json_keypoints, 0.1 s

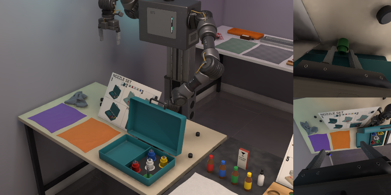R 520 -85 551, 0 0 -100, 0 100 0, 110. L 563 257 46, 47 -15 -87, 30 95 0, 42. Base. Camera 1977 1229 1230, -71 -52 -47, -58 81 -2
{"right": {"points": [520.1, -84.9, 670.8, 520.1, -150.0, 550.9, 520.1, -20.0, 550.8]}, "left": {"points": [505.9, 275.4, 150.1, 572.0, 286.7, 45.9, 553.3, 227.7, 46.1]}, "base": [0.0, 0.0, 0.000]}

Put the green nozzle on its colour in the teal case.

{"right": {"points": [520.3, -85.0, 670.8, 520.1, -150.1, 550.9, 520.1, -20.1, 550.8]}, "left": {"points": [506.0, 275.6, 149.9, 571.0, 283.0, 45.7, 554.7, 231.6, 45.8]}, "base": [-0.1, 0.0, 0.001]}
